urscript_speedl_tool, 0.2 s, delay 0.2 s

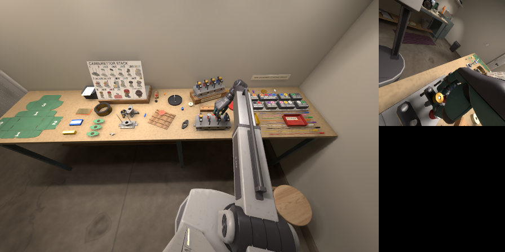R 219 699 595, -1 100 0, -91 -1 -41, 28, tips 15 26 122, 24 69 123, 6 69 123, -8 31 78, -18 32 70. Base. Camera 1678, 0 82 58, 100 0 0

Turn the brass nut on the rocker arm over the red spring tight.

speedl(in_tool([0.003, -0.001, 0.002, 0.00, 0.00, 0.00]), a=5)
rq_move(184)
set_thumb([0.000, 0.000, 0.000])
set_index([-0.005, -0.015, 0.000])
set_middle([0.000, -0.005, 0.005])
set_ring([0.000, 0.000, 0.000])
set_little([0.000, 0.000, 0.000])
set_base([0.000, 0.000, 0.00])
